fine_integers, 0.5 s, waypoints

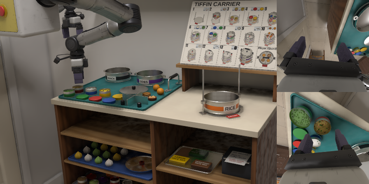R 359 75 74, 0 0 -100, 75 66 0, 67. L 559 300 238, 0 0 -100, 0 -100 0, 94. Base. Camera -860 -1215 532, 76 58 -29, 60 -80 -5
35938,7470,7434,-12961,-28599,-10,6750,55891,29954,23840,31408,9,-11,9400,0,0,0

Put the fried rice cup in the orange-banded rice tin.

36019,7374,3451,-12959,-28615,-63,6750,55904,29970,23846,31407,9,-7,9400,-8,-2,0
